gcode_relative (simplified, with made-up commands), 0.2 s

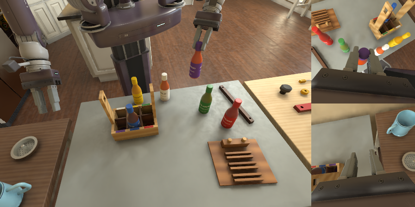R 290 -454 247, 63 -23 -75, -34 -94 0, 32. L 336 135 292, 33 -58 -75, -87 -49 1, 25. Base. Camera 755 -290 614, -59 29 -75, 51 86 -7

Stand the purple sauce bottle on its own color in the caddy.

T2 G91 G1 X-15.5 Y-31.3 Z31.1 A0.2 B-0.1 C-3.8 S14.6
